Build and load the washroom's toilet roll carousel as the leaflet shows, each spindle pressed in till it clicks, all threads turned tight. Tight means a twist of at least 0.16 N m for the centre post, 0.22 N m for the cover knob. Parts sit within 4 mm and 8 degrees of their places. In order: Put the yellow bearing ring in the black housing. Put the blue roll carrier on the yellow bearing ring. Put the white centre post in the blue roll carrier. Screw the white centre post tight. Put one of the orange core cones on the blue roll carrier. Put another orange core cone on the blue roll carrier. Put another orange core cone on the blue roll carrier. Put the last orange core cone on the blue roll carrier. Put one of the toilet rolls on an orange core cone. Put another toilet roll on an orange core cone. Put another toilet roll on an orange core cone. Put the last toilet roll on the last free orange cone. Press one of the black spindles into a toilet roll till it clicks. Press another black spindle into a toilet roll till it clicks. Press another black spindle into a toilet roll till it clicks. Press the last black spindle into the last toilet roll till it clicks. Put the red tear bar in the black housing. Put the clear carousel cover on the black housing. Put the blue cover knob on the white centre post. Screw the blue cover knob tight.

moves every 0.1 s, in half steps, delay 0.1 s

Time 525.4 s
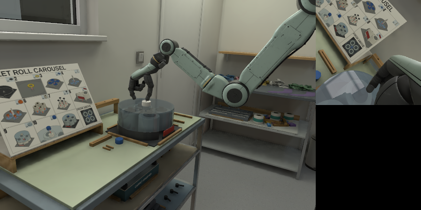C516 R481569518503599511402501520024t520525648i520586650m508552590r487549579e580551480

R443506411510500499500t500501500i500499500
R448526419509498501500t500499500i499503500r500500501
R453550426507498500500
R461572440507500500500
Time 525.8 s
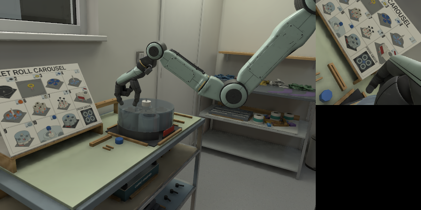C516 R469575500504598518402501519024t520526648i520586650m507552590r487548580e575550471

R471586455
R482592471502500501500
R491592483
R497580494501500503500
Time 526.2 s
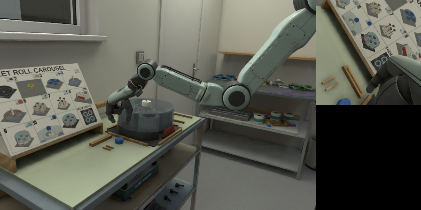C516 R464594492505598520402501520024t520526648i520586650m507552590r487549580e576551467

R500560500
R502534501
hold
hold
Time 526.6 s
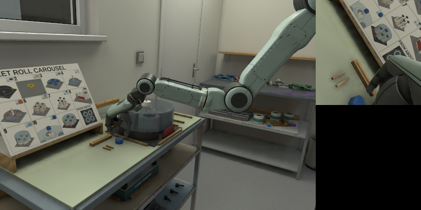C516 R464603492504598520402500520024t520526648i520586650m507552590r487549580e577552466

hold
R502518501
R500534500
R500536500
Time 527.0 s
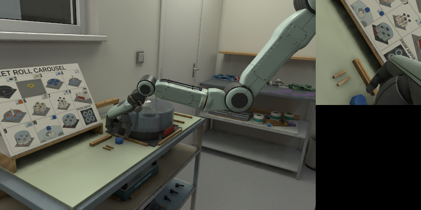C516 R464606492504598520402500520024t520526648i520586650m507552590r487549580e578552467

R500526500
R502514501
hold
hold
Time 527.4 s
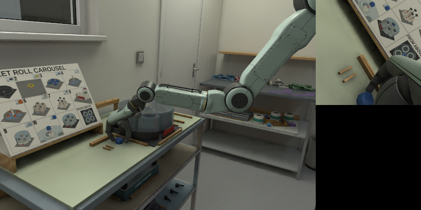C516 R464610492504598520402500520024t520526648i520586650m507552590r487549580e578552467

R500500500
Rt500501500i500499500
Rt500505500i500496500
hold
Rt500504500i500496500
Rt500503500i500496500
Rt499503500i500496500
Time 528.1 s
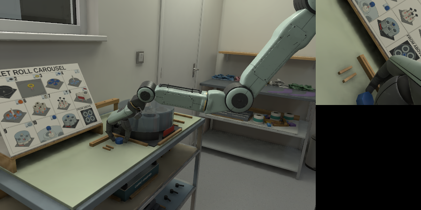C516 R464610492504598520402500520018t520530649i520583650m507552589r487549580e578552467

Rt500503499i500496499r500500499
Rt501510497i502489497m500500497r500500497
Rt502517495i503483495m501500496r500500496
Rt502519495i503482495
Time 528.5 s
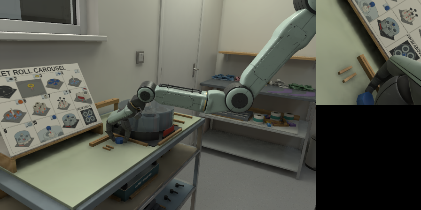C516 R464610492504598520402500520015t520532648i521580649m508552588r487549578e578552467

R500496500i502482495m500500496r500500496
R500476500t502519495i502481495m500500496
R500452500m500500496r500500497
R501428503m500500496r500501497
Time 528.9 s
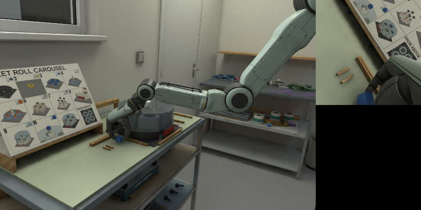C516 R464605492503598520402499520014t520533648i520580649m508552582r487549573e578552467

R504410505t502520494i503480494m500500496r500501497
R507400509501502498500m500500496r500501497
R509398517501504498500m500501497r500501497
R516402528498508499500t502520495
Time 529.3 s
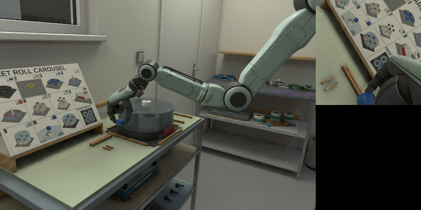C516 R465586494503598521402499521014t520533648i520580650m508552578r487550570e577551467

R525410540498510499500
R535422555501514498500m500501499r500501499
R543436569501518498500
R550454578499520497500
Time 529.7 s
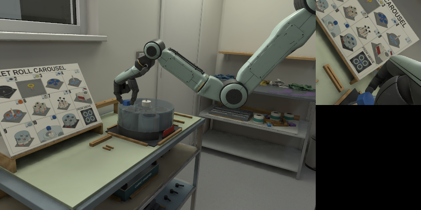C516 R473566506505598520405499531015t520533648i520580650m508554576r487551568e575549472

R553468584499520497500
R553474587500520500500
R553480584500520500500
R548500572501518498500
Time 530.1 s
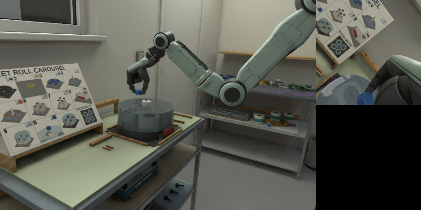C516 R485560524508598518411499545015t520533648i520580650m508554576r487551568e577550479

R538520557501516498500
R520536533501510498500
R506540510
R500526500
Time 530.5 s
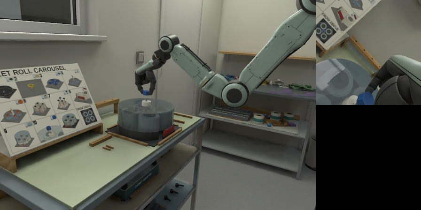C516 R491567532511598517414500552015t520533648i520580650m508554576r487551568e581552480

hold
hold
hold
R502500501
R502502501
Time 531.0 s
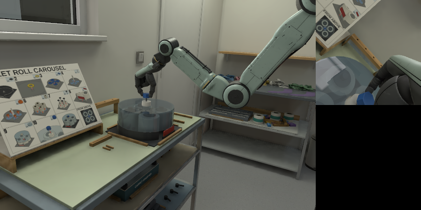C516 R491568532511598518414500552015t520533648i520580650m508554576r487551568e582552480

R501504498
R501508498
R500510500
R499510502
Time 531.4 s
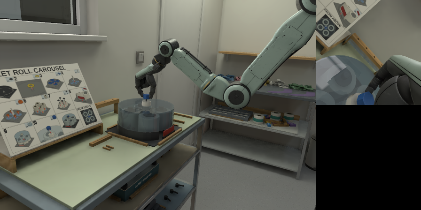C516 R491569532511598518414500552015t520533648i520580650m508554576r487551568e583553480

R500512500
R500512500
hold
hold
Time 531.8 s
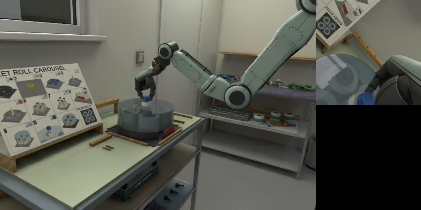C516 R491571532510598518414500552015t520533648i520579649m508554576r487551568e583553479

hold
R500502500500516500500
R500502500500532500500
R499500502500536500500
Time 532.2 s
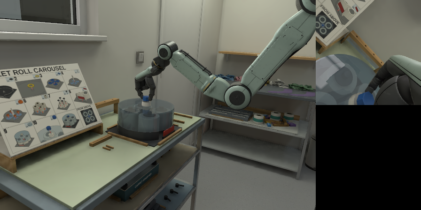C516 R491571532512598517421499562015t520533648i520580649m508554576r487551568e582552478

R499500502501536498500
R501500503501536498500
R499500502500536500500
R502500501498536499500
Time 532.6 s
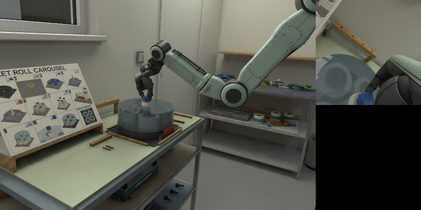C516 R491571532516598513441499581015t520533648i520579649m508554576r487551568e577550477

R502500501499534497500
R499500502501534498500
R502500501500534500500
R502500501500520500500
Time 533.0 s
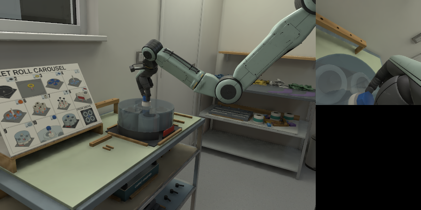C516 R491571532519598508465499594015t520533648i520580649m508554576r487551568e571546477

hold
hold
Rt501515496i502485496
R503500499498500499500t501505499i501495499
Rt500499500i500501500
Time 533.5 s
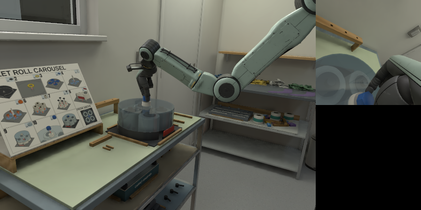C516 R491571532520598507468499595015t521533648i520580650m508554576r487551568e570545477

hold
Rt500499500
R500500500i499500500
Rt500497500i500502500
R500500500t499496500i499503500
Ri500503500
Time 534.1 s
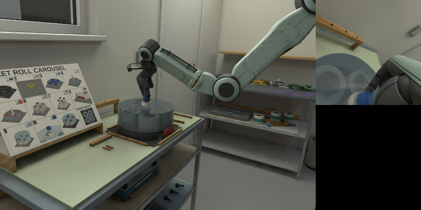C516 R491572532520598507467500595020t521530648i520583650m508554576r487551568e570545477

Ri500501500m500499504r500499504
R500500500501500503500t500499500m500498508r500499506
R502498501496500511500t500499500i500501500m500498509r500499506
R503496502492500521500m500500507r500499506
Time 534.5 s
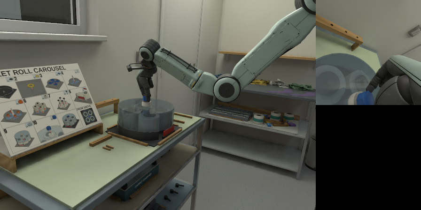C516 R491572532518598507467500595023t520527648i520585650m508552582r487550572e572546477

R508496502490500524500m500501506r500499505
R508498502490496524500m500500503r500499505
R503500502494468515500m500500503
R502502501498436503500
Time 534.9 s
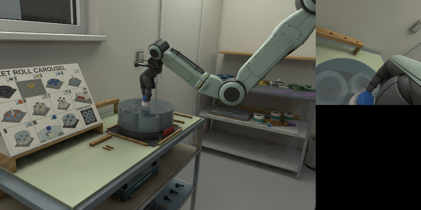C516 R491571532501600500463500593024t520527648i520587650m508552588r487549579e580551478

R500500500500424500500
R500500500499424502500
R499500502499424502500
R502500501500424500500
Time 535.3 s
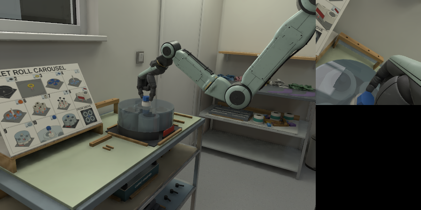C516 R491571532500600500423500564024t520527648i520587650m508552590r487549580e585553482

R502500501498424499500
R499500502497424501500
R499500502499424502500
R500500500500422500500
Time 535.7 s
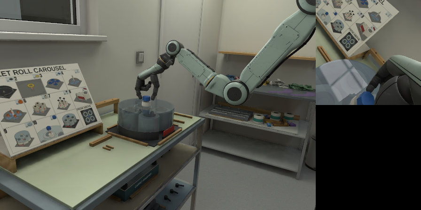C516 R491571532500600500400500504024t520527648i520587650m508552590r487549580e584550492

R500500500498418499500
R499500502498416499500
R499500502498416499500
R500498500498420499500
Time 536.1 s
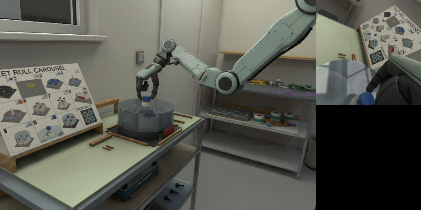C516 R491571532500600501417500444024t520527648i520587650m508552590r487549580e575539503

R502498501498426499500
R500498500498430499500
R500498500500450500500
R501498498500478500500
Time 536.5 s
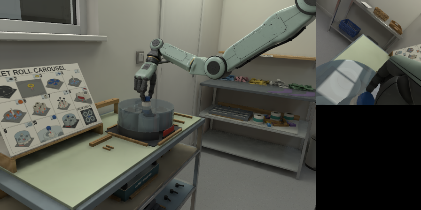C516 R491571533500600500459500409024t520527648i520587650m508552590r487549580e565525510

hold
hold
R500500500
Rt499503500i500497500
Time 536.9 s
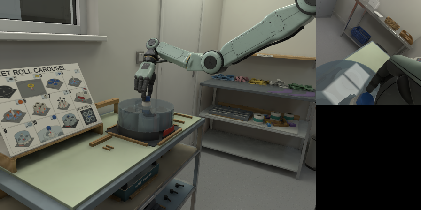C516 R491571532500600500464500407024t520527648i520587650m508552590r487549580e564524510

Rt499504500i500496500
Ri500496500
Rt500499500i500495500
Ri500495500
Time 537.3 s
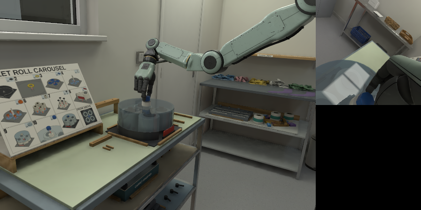C516 R491571533500600500464500407019t519529648i520583650m508552590r487549580e564524510

Ri500495500
Rt500503499i500497499
Rt501511498i501491497m500500497r500500497
Rt501517497i502485496m500499496r500500496
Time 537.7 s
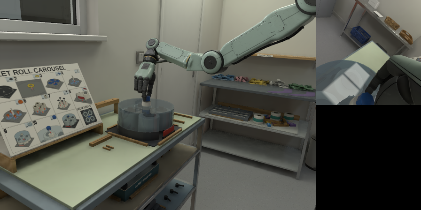C516 R491571532500600500464500407018t519529648i520579650m508552590r487549580e564524510

Rt501517497i502484496
R500498500500520500500m500500496r500500497
R500498500500548500500t501516496i503483495m500500496r500500497
R500498500500564500500m500500496r500500497
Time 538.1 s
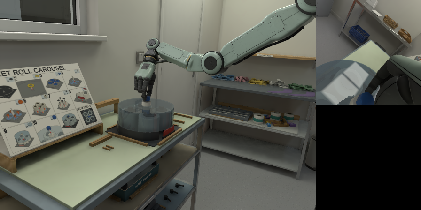C516 R491571532500600500453500412015t519531648i520578650m508552584r487549575e568530508

R502500501500572500500m500500496r500500497
R502500501502580501500t503517496m500500496r500501497
R500498500502582501500
R500498500500582500500i502484495m500501497r500501497
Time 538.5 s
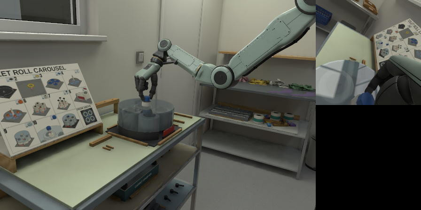C516 R491571532500600500412500452015t518531648i521578650m509552579r487550571e579544499

R502500501500580500500
R502498501501578498500
R503498499503578499500m500502498r500501498
R501498498503578499500
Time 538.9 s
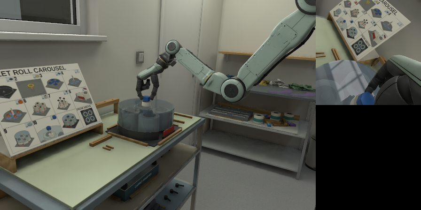C516 R491571533500600499401500511015t519532648i521579650m509553577r487550569e586552489

R501498498501576498500
R501498498501574498500
R503498499501574498500
R503498499501576498500
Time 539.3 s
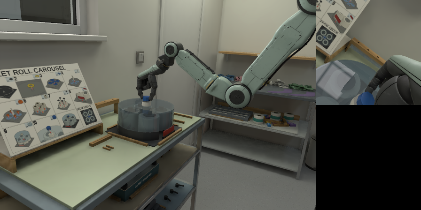C516 R491571533499600499424500564016t519532648i521579650m509555575r487551567e585553481

R501498498502578497500
R501498498502578497500
R501498498502578497500
R501498498499580497500
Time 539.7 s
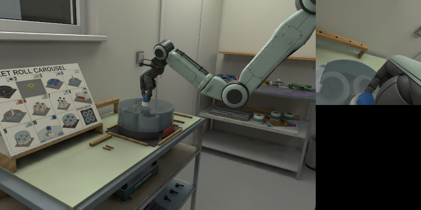C516 R491571533499600499466500594016t519532648i521579650m509555575r487551567e579551478

R501498498499584497500
R501498498500578496500
R501496498500548496500
Rt503516496r500501500
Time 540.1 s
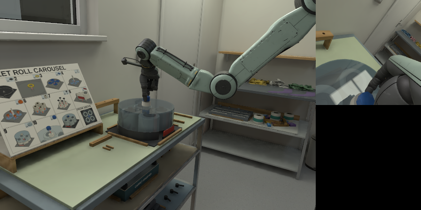C516 R491571533500600500531500595016t519532648i521579650m509555575r487551567e564540479

hold
hold
Rt502512497i501488497
Rt500504499i500496499
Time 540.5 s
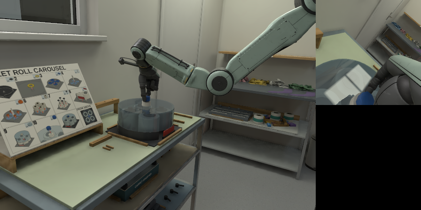C516 R491571533500600500533500594016t521532648i521579650m509555575r487552567e563540479

Rt499500500i500501500
Rt499499500
R501498498
Rt500499500i500500499
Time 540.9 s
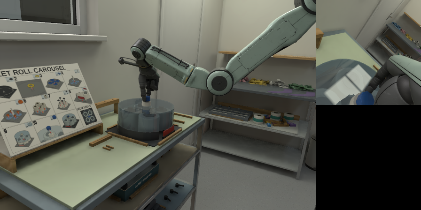C516 R491571533501600500533500594019t520530649i521582650m509555575r487552567e563540479

Rt500497500i500502500
Rt500496500i500503500
Rt500497500
Ri500501500
